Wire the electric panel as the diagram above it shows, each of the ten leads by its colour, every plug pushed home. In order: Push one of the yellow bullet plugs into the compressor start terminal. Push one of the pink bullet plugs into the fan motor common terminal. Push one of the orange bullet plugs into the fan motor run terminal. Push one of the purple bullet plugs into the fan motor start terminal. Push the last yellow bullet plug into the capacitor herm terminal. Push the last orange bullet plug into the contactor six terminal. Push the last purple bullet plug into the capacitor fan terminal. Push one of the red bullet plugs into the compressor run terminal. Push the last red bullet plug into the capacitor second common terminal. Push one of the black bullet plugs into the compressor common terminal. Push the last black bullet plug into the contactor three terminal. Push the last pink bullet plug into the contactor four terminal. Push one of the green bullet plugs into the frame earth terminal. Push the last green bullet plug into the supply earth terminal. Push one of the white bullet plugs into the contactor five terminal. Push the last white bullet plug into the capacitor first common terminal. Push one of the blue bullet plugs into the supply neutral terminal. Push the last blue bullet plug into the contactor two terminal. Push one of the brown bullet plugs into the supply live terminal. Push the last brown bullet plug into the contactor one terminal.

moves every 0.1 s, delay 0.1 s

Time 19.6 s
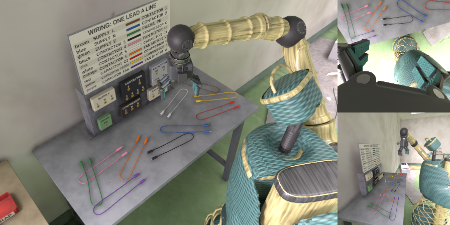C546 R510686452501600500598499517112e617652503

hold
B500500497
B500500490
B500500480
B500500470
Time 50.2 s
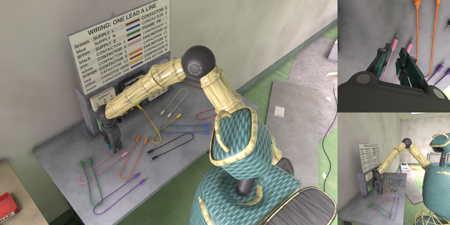C546 R435791471503600502568500427023e525656457

R498514501500501500500
R499509500
R500505499
R500503499
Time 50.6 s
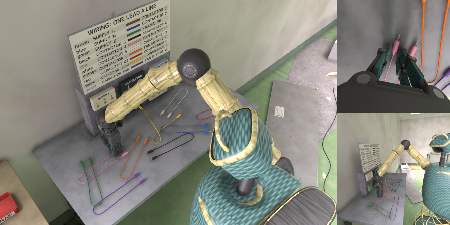C546 R435796472503600502568500426023e523658458

R500503500
R500502500
hold
hold
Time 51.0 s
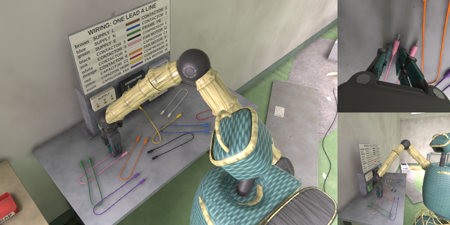C546 R435796472502600502568500426023e523658458

R500502500500500500477
hold
hold
hold
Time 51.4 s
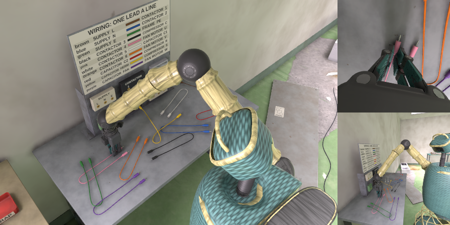C546 R435797472502600502568500426010e523658458

R501494499
R501482500
R500464498500499500500
R499449493500497500500e522480495
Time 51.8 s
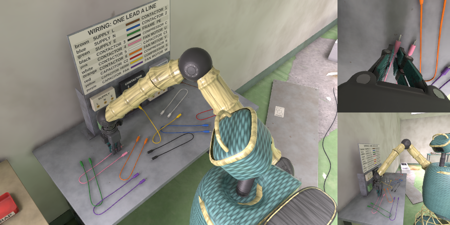C546 R435789471502600502568500427010e526655457

R498440489500494500500e526478494
R497436486500492499500e526479492
R497434484500491499500e525480492
R497434485500491499500e524482492
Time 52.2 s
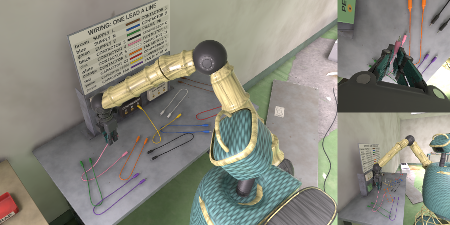C546 R434762466502600503576500434010e537645453

R497434486499492500500e522484492
R497434485499492500500e520486492
R497434484500491499500e517488492
R497434483500491499500e514490492
